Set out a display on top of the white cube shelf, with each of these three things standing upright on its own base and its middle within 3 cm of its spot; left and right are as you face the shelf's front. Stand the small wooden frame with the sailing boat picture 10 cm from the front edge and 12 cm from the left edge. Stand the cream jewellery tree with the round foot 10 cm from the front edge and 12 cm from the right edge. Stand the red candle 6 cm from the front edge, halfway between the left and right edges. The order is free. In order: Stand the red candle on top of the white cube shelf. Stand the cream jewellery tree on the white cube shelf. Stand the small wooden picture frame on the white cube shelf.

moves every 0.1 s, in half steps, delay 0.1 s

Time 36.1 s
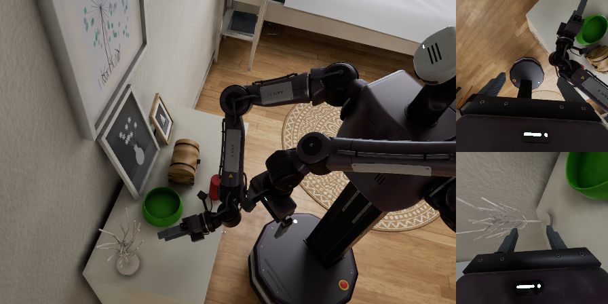C553 R485770360408529474519592536060e538699441 L554709353500600500447500585110e629609334

R493502481531488517500
R493504481531488517500
R494504482531488517500
R495506484532490516500
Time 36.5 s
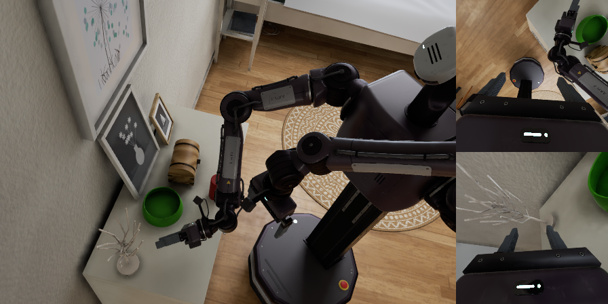C553 R484771356407524472505583555060e538698436 L554709353500600500447500585110e629609334

R494504485531490514500
R495504487531490514500
R494506490533492513500
R495508491535492512500
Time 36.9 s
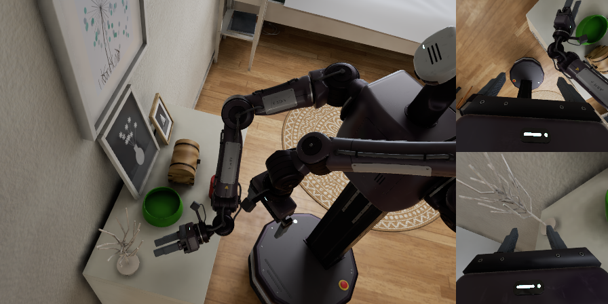C553 R482773353407520470491567573060e538697430 L554709353500600500447500585110e629609334

R495506491535492512500
R494508494535494512500
R494508497534496510500
R494508497535496507500
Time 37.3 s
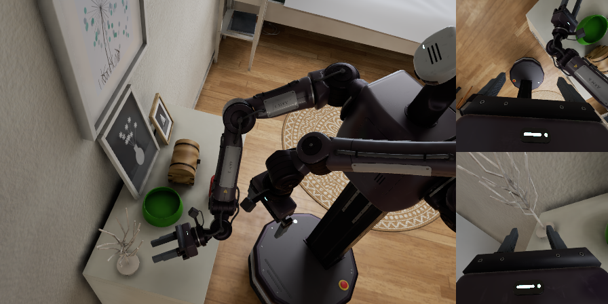C553 R480775351407520470481544588060e539697426 L554709353500600500447500585110e629609334

R493508500535496507500
R494510501535496507500
R495510503534496506500
R496508505531498505500
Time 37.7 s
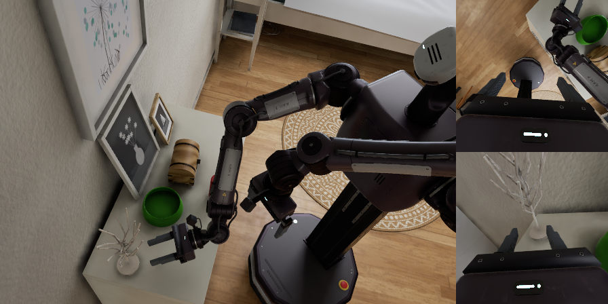C553 R478778351406522473476518595060e539697423 L554709353500600500447500585110e629609334

R498506504523498503500
R499504503513500502500
R501500502505500501500
hold
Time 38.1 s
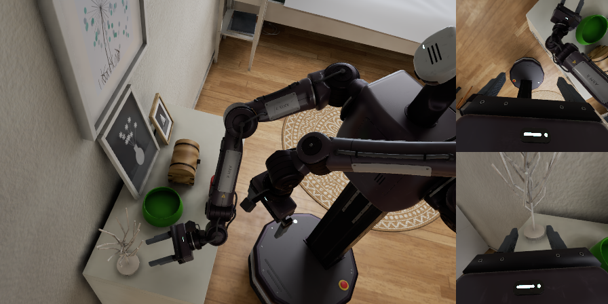C553 R476779352406524475475501597060e540697422 L554709353500600500447500585110e629609334

hold
R499496498
R489500497
R475504494
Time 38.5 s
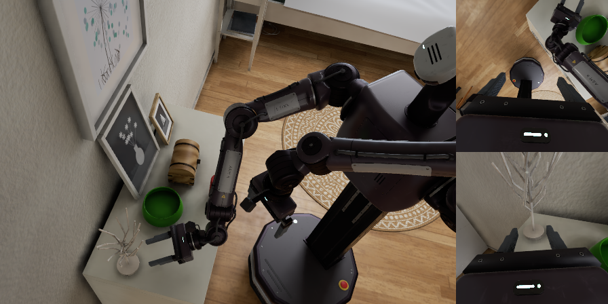C553 R476780352406524475475500597060e540697422 L554709353500600500447500585110e629609334

R462508490
R451510487500500500493
R449510488
R455508487500500500486
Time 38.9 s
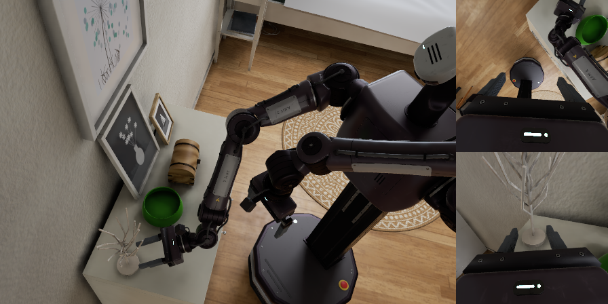C553 R467782350406523476475500597060e542701419 L554709353500600500447500585110e629609334

R463506489
R473504493500500500494
R482502497
R489500497
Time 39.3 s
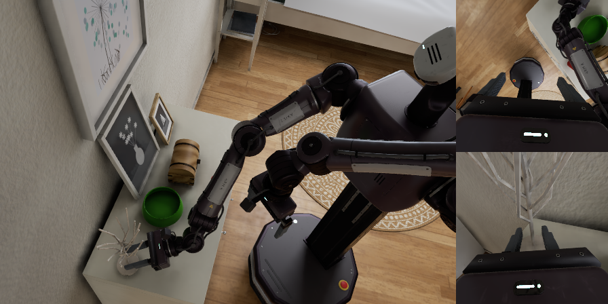C553 R458784347406524476475500597040e547707414 L554709353500600500447500585110e629609334

R496498498
hold
hold
R504496502500500500460
hold
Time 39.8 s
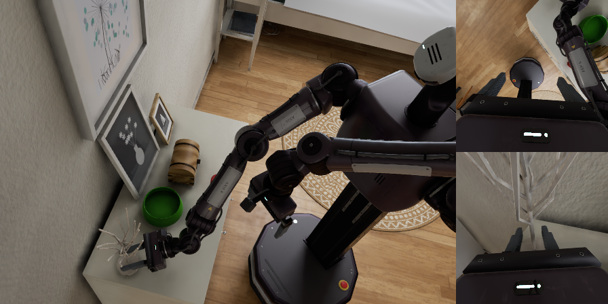C553 R456784347406524476475500597040e549709412 L554709353500600500447500585110e629609334

hold
hold
hold
hold
hold
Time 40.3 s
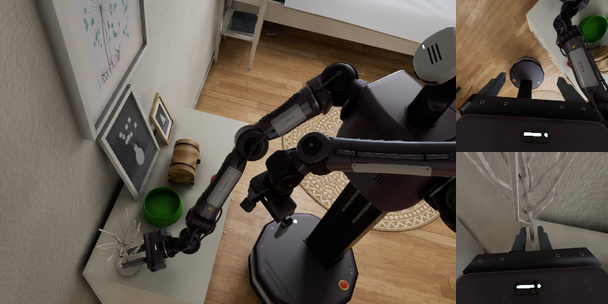C553 R456784347406524476475500597010e549709412 L554709353500600500447500585110e629609334

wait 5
R504496502
hold
hold
R502476503500498500500e485492514
R499454503e471472533
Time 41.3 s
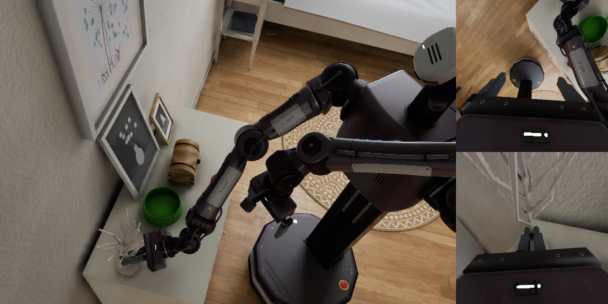C553 R456784347406524476475500597008e549709412 L554709353500600500447500585110e629609334

R490422503498492501500
R489404509498486501500
R487394521500482500500e454426580
R493396532501478502500e467440598
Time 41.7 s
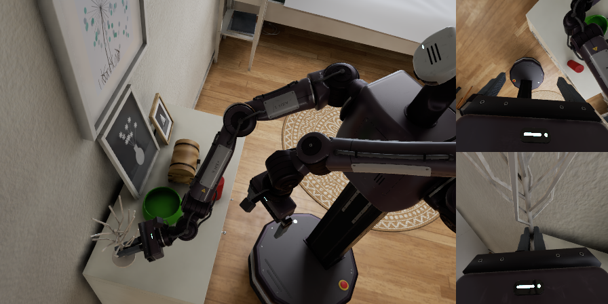C553 R454768349408524469468500595008e539697423 L554709353500600500447500585110e629609334

R503402549499476503500e481448613
R518416566498476501500e493460622
R531432579498478501500e510466627
R540450588500478500500e521480622
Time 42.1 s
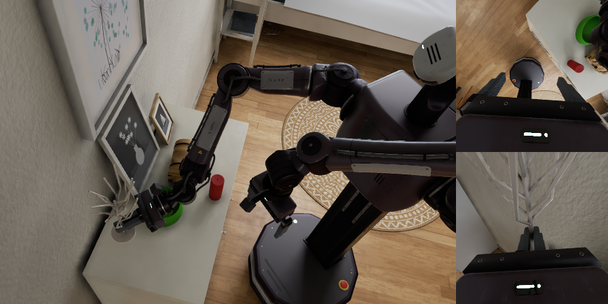C553 R456748363416524452451500587008e535682456 L554709353501600500447500585110e629609334

R545460592498480501500e534484617
R550470593498484501500e548492613
R553478594501486502500e554494603
R552484597501486502500
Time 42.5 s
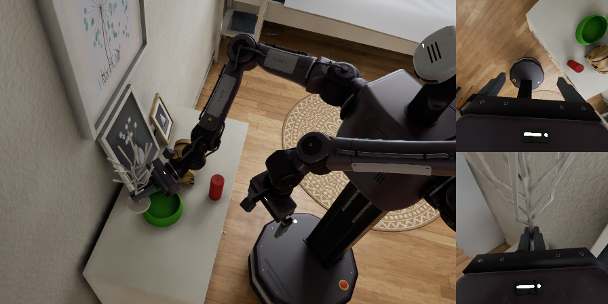C553 R465741381422524443441500581008e542680476 L554709353500600500447500585110e629609334

R554486596498488501500
R556488595500490500500
R557492597500490500500
R555494598500490500500
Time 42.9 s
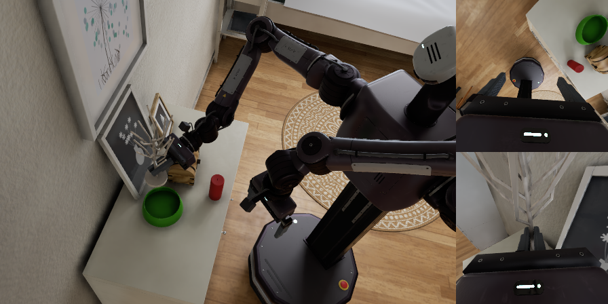C553 R478739405427523436434500575008e562677500 L554709353500600500447500585110e629609334

R555498598500492500500
R557498597500494500500
R559502596500494500500
R559506596500492500500
